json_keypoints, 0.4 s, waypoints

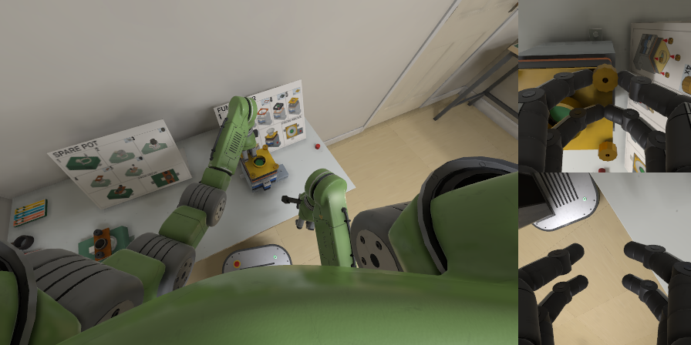R 237 -194 184, 0 0 -100, 95 -32 0, 37, tips 18 -27 146, 18 26 147, -18 26 146, -18 -26 146. L 537 -34 158, -1 0 -100, 98 20 -1, 19, tips 18 18 146, 18 -17 146, -18 -6 142, -18 6 142. Base. Camera 94 -12 859, 44 -7 -89, -17 -99 0
{"right": {"points": [236.6, -194.1, 303.9, 210.1, -184.9, 183.8, 264.0, -203.3, 184.0], "thumb": [18.1, -26.6, 146.0], "index": [18.4, 26.3, 146.5], "middle": [-18.4, 25.9, 146.3], "ring": [-18.4, -25.9, 146.4]}, "left": {"points": [537.2, -33.6, 278.3, 555.8, -29.7, 158.2, 517.2, -37.5, 158.4], "thumb": [18.3, 17.8, 146.0], "index": [18.4, -17.5, 146.1], "middle": [-18.4, -6.0, 142.2], "ring": [-18.4, 6.3, 142.1]}, "base": [0.0, 0.0, 0.000]}

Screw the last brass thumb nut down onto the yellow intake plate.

{"right": {"points": [236.7, -193.7, 303.9, 210.0, -184.5, 183.8, 264.2, -203.1, 184.0], "thumb": [17.9, -27.5, 146.8], "index": [18.4, 26.4, 146.6], "middle": [-18.4, 25.2, 146.4], "ring": [-18.4, -25.3, 146.5]}, "left": {"points": [546.6, -26.7, 278.9, 560.5, -9.0, 158.8, 532.1, -44.5, 158.9], "thumb": [18.3, 21.5, 146.3], "index": [18.4, -20.0, 146.4], "middle": [-18.4, -8.5, 142.5], "ring": [-18.4, 8.8, 142.4]}, "base": [0.2, 0.0, 0.000]}
